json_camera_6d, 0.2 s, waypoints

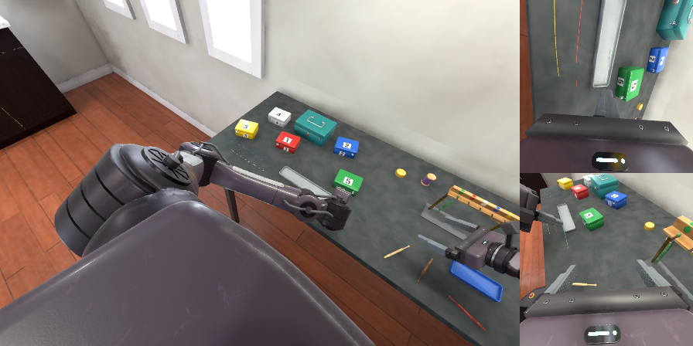R 511 165 637, -39 -23 89, 88 -38 28, 110. L 258 98 745, 35 -2 94, 40 -90 -17, 0. Camera 1573, 0 -60 -80
{"right": {"position": [0.511, 0.165, 0.637], "rotation": [-0.275, -0.894, -0.354, 0.880, -0.382, 0.282], "gripper": 0.110}, "left": {"position": [0.258, 0.098, 0.745], "rotation": [-0.847, -0.431, 0.310, 0.397, -0.902, -0.170], "gripper": 0.000}}

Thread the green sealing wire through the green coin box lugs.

{"right": {"position": [0.512, 0.165, 0.637], "rotation": [-0.274, -0.894, -0.354, 0.880, -0.382, 0.283], "gripper": 0.110}, "left": {"position": [0.281, 0.111, 0.736], "rotation": [-0.848, -0.429, 0.312, 0.379, -0.902, -0.208], "gripper": 0.002}}
